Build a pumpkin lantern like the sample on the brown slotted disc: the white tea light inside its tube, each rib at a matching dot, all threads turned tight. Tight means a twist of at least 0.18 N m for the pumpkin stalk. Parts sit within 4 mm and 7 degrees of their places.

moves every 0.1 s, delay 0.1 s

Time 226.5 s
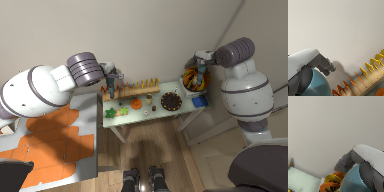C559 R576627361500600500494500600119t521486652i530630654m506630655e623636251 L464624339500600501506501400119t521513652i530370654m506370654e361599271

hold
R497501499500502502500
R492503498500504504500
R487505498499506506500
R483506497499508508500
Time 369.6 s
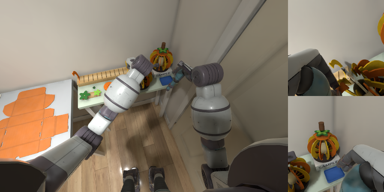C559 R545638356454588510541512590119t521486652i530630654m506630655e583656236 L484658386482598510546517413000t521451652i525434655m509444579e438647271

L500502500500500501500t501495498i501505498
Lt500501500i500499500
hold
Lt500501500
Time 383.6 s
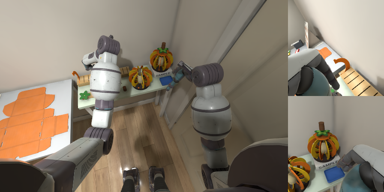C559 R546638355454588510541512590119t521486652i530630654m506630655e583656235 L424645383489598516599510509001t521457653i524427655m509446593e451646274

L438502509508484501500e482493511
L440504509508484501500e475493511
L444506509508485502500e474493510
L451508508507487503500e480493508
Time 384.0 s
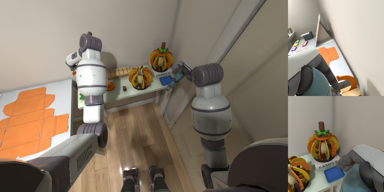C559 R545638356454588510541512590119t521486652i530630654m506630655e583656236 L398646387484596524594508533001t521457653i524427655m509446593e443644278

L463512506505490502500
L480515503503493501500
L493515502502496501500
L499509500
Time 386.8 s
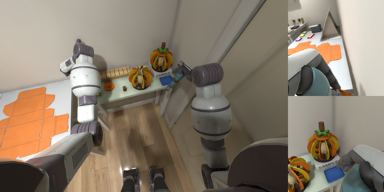C559 R545638356454588510541512590119t521486652i530630654m506630655e583656236 L381659389477593528587507549000t521451652i525434654m509446588e439643278

L500482500m500500496
L500480500
L500483500m500500496e495498504
L500488500
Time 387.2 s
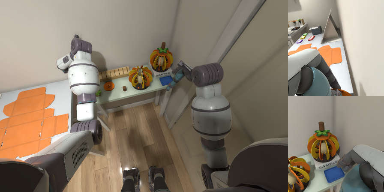C559 R545638356454588510541512590119t521486652i530630654m506630655e583656236 L381651389477593528587507549000t521451652i525434654m509446583e439642280

Lm500499497
L500497501
hold
Lm500499499
L501500499500501500500
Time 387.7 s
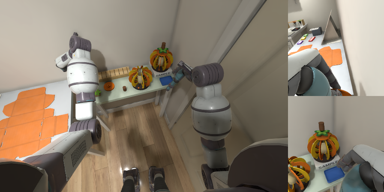C559 R546638355454588510541512590119t521486652i530630654m506630655e583656235 L381649389477593528587507549000t521451652i525434654m509445580e438641281

L507500497500507500500
L514500495500514500500
L523500491500521500500
L528499489500527500500
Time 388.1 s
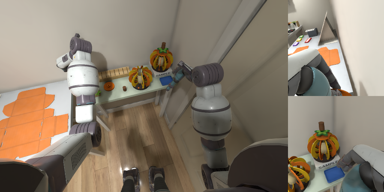C559 R546638355454588510541512590119t521486652i530630654m506630655e583656235 L384649388480593530591507540000t521451652i525434654m509444579e437644276

L531499488500530500500e476516455
L531499489500531500500e453509455
L531501489500532499500e453505457
L531502488499532498500e466504461
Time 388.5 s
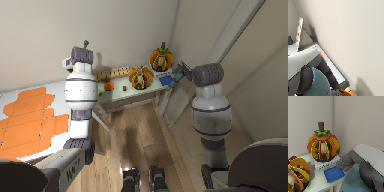C559 R545638356454588510541512590119t521486652i530630654m506630655e582656236 L397648384492593536600508501000t521451652i525434654m509444579e427650260

L532501489499532499500e474503465
L533500490500532499500e474500468
L533501490500532499500e472498471
L531500489500532499500e470495475
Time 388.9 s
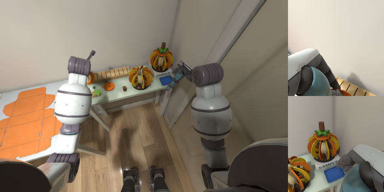C559 R545638356454588510541512590119t521486652i530630654m506630655e583656236 L411649379508594534590508457000t521451652i525434654m509444579e415651245

L531501489500532499500e469492478
L531501490500532498500e468489483
L532501491499531498500e467486488
L532503490499531499500
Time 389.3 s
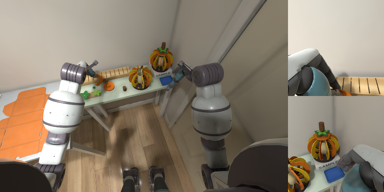C559 R546637356454588510541511590119t521486652i530630654m506630655e583656236 L425649375522594527562508422000t521451652i525434654m509444579e403648237

L532501491500532499500
L532502491500532499500
L532500492500532499500
L533500492499532499500t503484494i502515494
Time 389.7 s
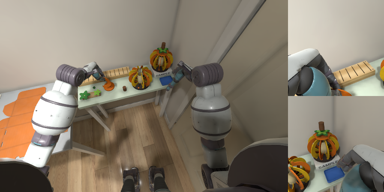C559 R545638356454588510541512590119t521486652i530630654m506630655e583656236 L439650370530594514521507403000t521451652i525434654m509444579e390641235

L533500492499531499500
L533499493499531499500
L533498493499532499500
L534498494500532499500
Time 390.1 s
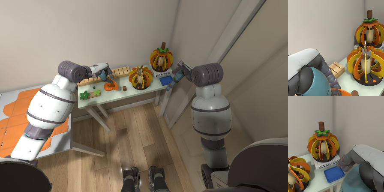C559 R545638356454588510541512590119t521486652i530630654m506630655e583656236 L453651366532595499477506403000t521451652i525434654m509444579e381634243

L534498495500531499500
L535499496499531499500
L536498498499532500500e517496542
L537499500499532500500
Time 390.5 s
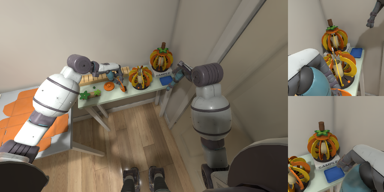C559 R546638356454588510541511590119t521486652i530630654m506630655e583656236 L468650362527595485436506423000t521451652i525434654m509444579e381630256

L537500504500531500500
L536500508500531500500
L534501514499531500500
L530502520499530500500
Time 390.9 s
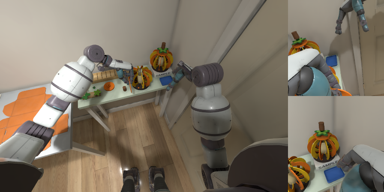C559 R545638356454588510542511590119t521486652i530630654m506630655e583656236 L483650362517595475409506459000t521451652i525434654m509444579e392627275

L523504524500526500500e534478552
L517505525500521500500e530477544
L510504524500513500500e524483532
L506505519
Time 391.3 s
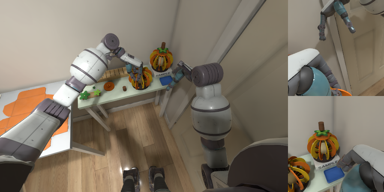C559 R545638356454588510542511590119t521486652i530630654m506630655e583656236 L492652371506595469400506496000t521451652i525434654m509444579e406620296

L502505511501501501500
L501503505
L501504501
L500505500
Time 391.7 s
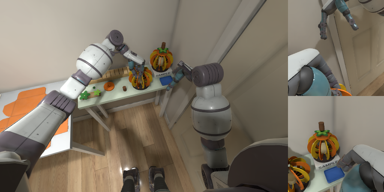C559 R545638356454588510541511590119t521486652i530630654m506630655e583656236 L494654377504595470400505501000t521451652i525434654m509444579e411617301

hold
L500502501
hold
hold
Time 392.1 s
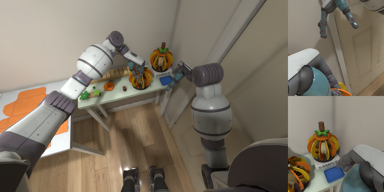C559 R545638356454588510541512590119t521486652i530630654m506630655e583656236 L494655377504595470400505501000t521451652i525434654m509444579e412617301

Lt504485494
hold
hold
hold
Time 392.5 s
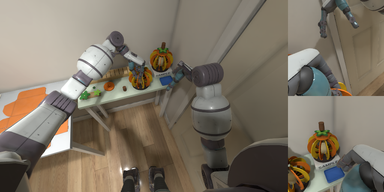C559 R545638356454588510541512590119t521486652i530630654m506630655e583656236 L494655377504595470400505501000t522451652i525434654m509444579e412617301

L500501500
hold
L500501500
L500502500
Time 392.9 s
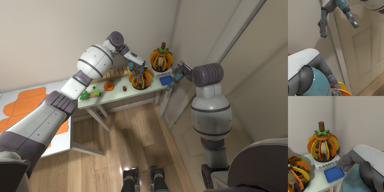C559 R545638355454588510541512590119t521486652i530630654m506630655e583656236 L494655377504595470400505501000t522451652i525434654m509444579e412618301

L500504500
L500505501499500500500
L500504503498500500500
L500506504497500500500
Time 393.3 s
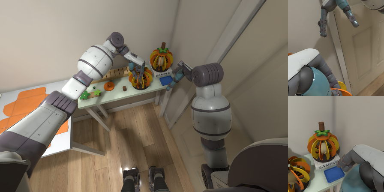C559 R546638356454588510541512590119t521486652i530630654m506630655e583656236 L494656377504595469400505501000t522451652i525434654m509444579e412618302

L500508504496500500500
L500501498500500500500
hold
hold
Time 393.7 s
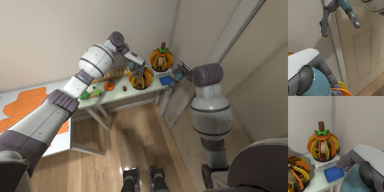C559 R545638355454588510541512590119t521486652i530630654m506630655e583656235 L495656377505594467400505501000t522451652i525434654m509444579e414617303

hold
hold
hold
L499499499
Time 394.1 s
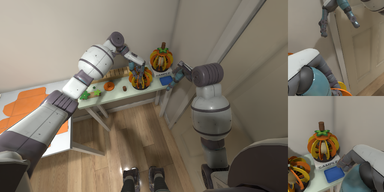C559 R545638356454588510541512590119t521486652i530630654m506630655e583656236 L495656377505595468400505501000t522451652i525434654m509444579e413617302

L499496499
L498494500500501499500
L498494501501502498500
L499499500
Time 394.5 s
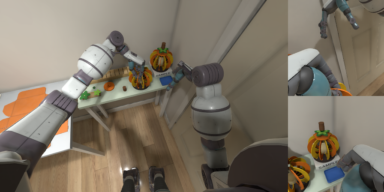C559 R546638356454588510541512590119t521486652i530630654m506630655e583656236 L494655377505595468400506502000t522451652i525434654m509444579e413617302

L500503500
L500504500
hold
L500502500
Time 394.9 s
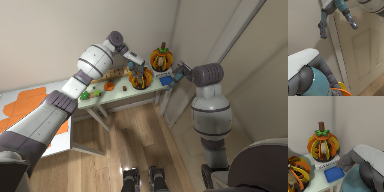C559 R545638355454588510541512590119t521486652i530630654m506630655e583656236 L494655377506595468400507503000t522451652i525434654m509444579e413617302

hold
hold
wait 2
L501500500
L502500500
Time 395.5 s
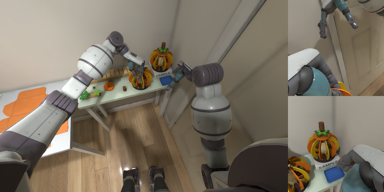C559 R545638356454588510541512590119t521486652i530630654m506630655e583656236 L494656377506595468400507503000t522451652i525434654m509444579e413617302

hold
L501501500
L500503500
L500505501
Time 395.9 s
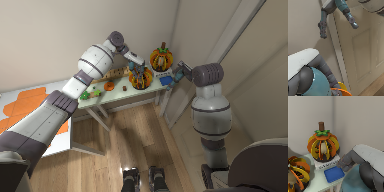C559 R545638356454588510541512590119t521486652i530630654m506630655e583656236 L495656377506595468400507503000t522451652i525434654m509444579e413617302

L500505502499500500500
L500505502498500500500
L501505503497500500500
L501505503497500500500
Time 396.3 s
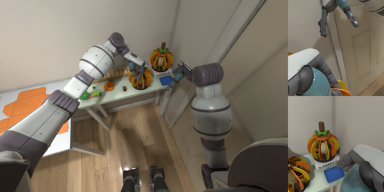C559 R545638356454588510541512590119t521486652i530630654m506630655e583656236 L495658378506594466400507503000t522451652i525434654m509444579e414617302

L501503503
L500503501t502489497i502512496
Lt501496499i501504499
L499501500t500501500i500499500
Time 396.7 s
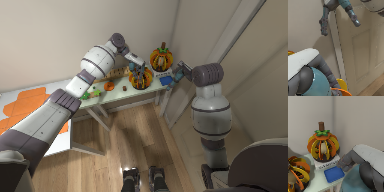C559 R545638356454588510541512590119t521486652i530630654m506630655e583656236 L495659379506593464400507503000t522451652i525434655m509444579e416617304

hold
hold
Lt501501500i500499500
Lt500502500
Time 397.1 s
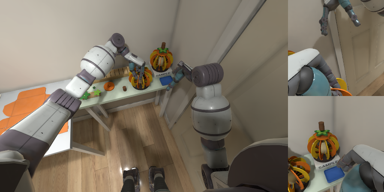C559 R545638355454588510541512590119t521486652i530630654m506630655e583656235 L495659379506593464400507503000t522453652i525432655m509444579e416617304

Li499498500
hold
Li500499500
hold
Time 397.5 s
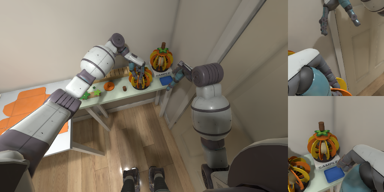C559 R545638356454588510541512590119t521486652i530630654m506630655e583656236 L495659379506593465400507503000t522455652i524430655m509444579e416617304

hold
hold
hold
hold
L500499500
